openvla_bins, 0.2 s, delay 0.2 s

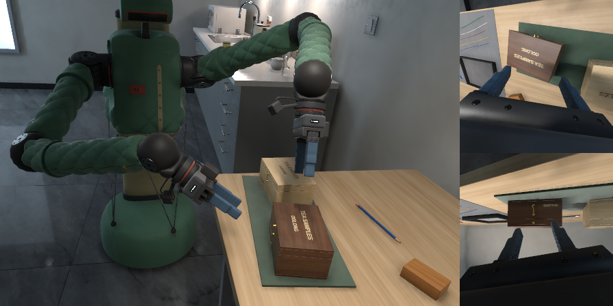R 12 121 753, 80 59 13, 2 -24 97, 55. L 169 38 764, -9 100 1, -1 -1 100, 91. Camera 538, 8 -90 -43

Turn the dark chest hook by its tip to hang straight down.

128 128 128 128 128 128 126 128 128 128 128 128 128 211
